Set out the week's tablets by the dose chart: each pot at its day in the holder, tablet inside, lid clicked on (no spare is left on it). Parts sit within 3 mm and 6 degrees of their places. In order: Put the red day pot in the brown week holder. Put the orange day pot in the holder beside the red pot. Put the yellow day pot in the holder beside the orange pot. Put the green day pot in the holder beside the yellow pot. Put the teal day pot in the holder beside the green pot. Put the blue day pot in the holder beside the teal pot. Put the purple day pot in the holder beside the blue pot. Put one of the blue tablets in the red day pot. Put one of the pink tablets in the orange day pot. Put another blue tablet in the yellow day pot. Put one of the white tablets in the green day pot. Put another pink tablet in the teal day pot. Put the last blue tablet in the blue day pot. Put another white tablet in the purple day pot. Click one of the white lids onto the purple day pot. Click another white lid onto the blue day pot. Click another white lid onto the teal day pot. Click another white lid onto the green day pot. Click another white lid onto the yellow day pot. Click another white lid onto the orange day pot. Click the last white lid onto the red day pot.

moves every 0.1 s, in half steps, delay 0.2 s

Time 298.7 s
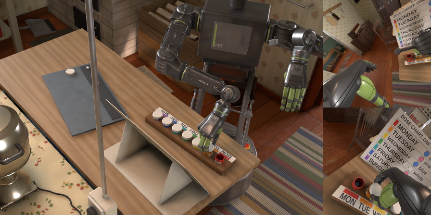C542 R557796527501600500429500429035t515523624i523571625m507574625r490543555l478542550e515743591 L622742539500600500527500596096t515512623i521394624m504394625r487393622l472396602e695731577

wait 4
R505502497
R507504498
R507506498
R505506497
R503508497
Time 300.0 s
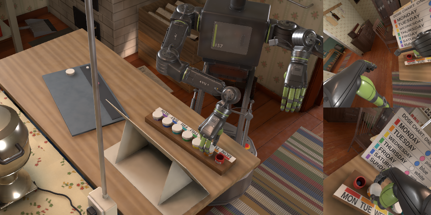C542 R558798527501600500429500429035t515523624i523571625m507574625r490543555l478542550e515744591 L622742539500600500527500596096t515512623i521394624m504394625r487393622l472396602e695731577

R503510497
R503512497
R500512498
R500512498
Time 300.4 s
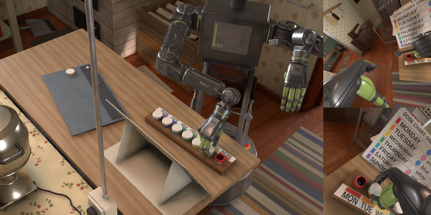C542 R558800527501600500429500429035t515523624i523571625m507574625r490543555l478542550e516745591 L622742539500600500527500596096t515512623i521394624m504394625r487393622l472396602e695731577

R500516498t501526492i499490498m499484495
R500518498t502530490i499488497m499483494
R500518498t503533488i499486496m499481493
R500518498t503535487i498485496m500480493
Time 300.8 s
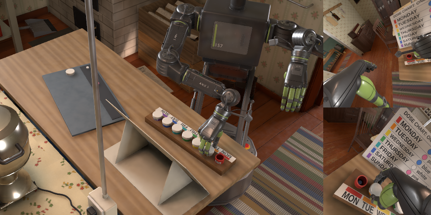C542 R558801527501600499429500429034t515523624i523571625m506574625r490543555l478542550e516746591 L622742539500600499527501596096t515512623i521394624m504394625r487393622l472396602e695731577

hold
Ri498487497
hold
R500516498t502527492i499490498m499485496
R500510498t501509498i499496499m500495499
R500506498t500499500i500501500m500501500
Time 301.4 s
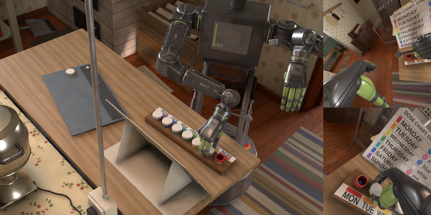C542 R558801526501600499429500429034t515523624i524570625m506573624r490543555l478542550e516746591 L622742539500600500527500596096t515512623i521394624m504394625r487393622l472396602e695731577

R500504498t500497500i500503500m501503500
Rt500496500i500505500m500505500
Rt500491500i500509500m500508500r500497503l501498502
R500500498t500493500i500506500m500505500r500498506l501498505
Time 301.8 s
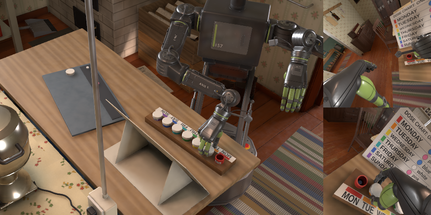C542 R558801526501600500429500429041t515520624i524574625m506577625r490543555l478542550e516746591 L622742539500600500527500596096t515512623i521394624m504394625r487393622l472396602e695731577

Rt500496500m500500501r500499504l500499504
Rr500500506l500499506
R503492497
R500482498i500500501r500500504l501499504
